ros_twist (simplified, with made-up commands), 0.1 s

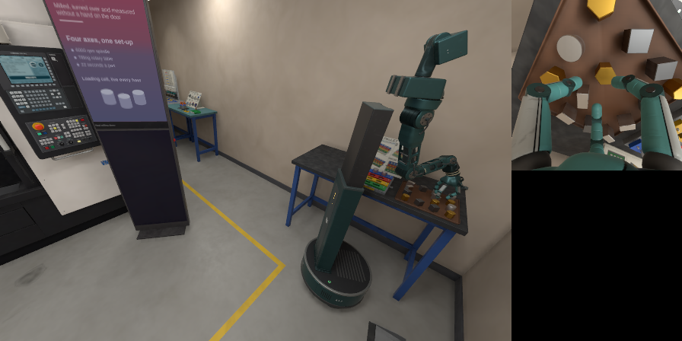R 491 118 81, 0 1 -100, -93 37 1, 52, tips 0 -34 152, 30 17 153, -30 17 152. Base. Camera -509 -1096 775, -17 85 -50, 97 22 4

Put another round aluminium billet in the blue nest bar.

twist: {linear: {x: 0.108, y: -0.124, z: -0.017}, angular: {x: -0.05, y: 0.04, z: -0.35}}
gripper: {position: 0.052}
thumb: {thumb_x: 0.000, thumb_y: 0.000, thumb_z: 0.000}
index: {index_x: 0.000, index_y: 0.000, index_z: 0.000}
middle: {middle_x: 0.000, middle_y: 0.000, middle_z: 0.000}
cmd_vel: {linear: {x: 0.000, y: 0.000}, angular: {z: 0.00}}
